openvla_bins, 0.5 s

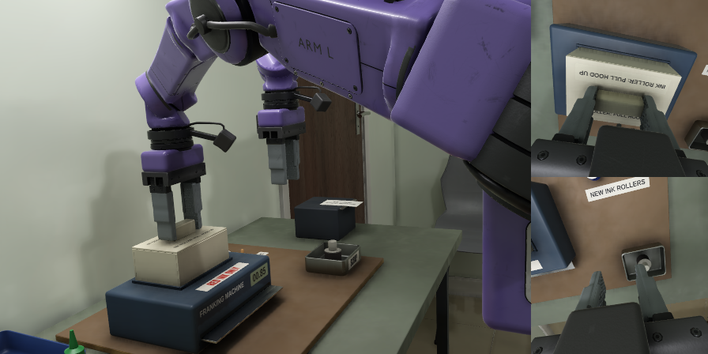R 37 -3 956, 6 98 17, 49 -18 85, 39. L -132 76 806, 7 98 17, 47 -18 86, 55. Base. Camera 1154, -7 -98 -17

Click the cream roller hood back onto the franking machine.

128 128 128 128 128 128 107 129 142 130 128 128 128 122 128 128 128
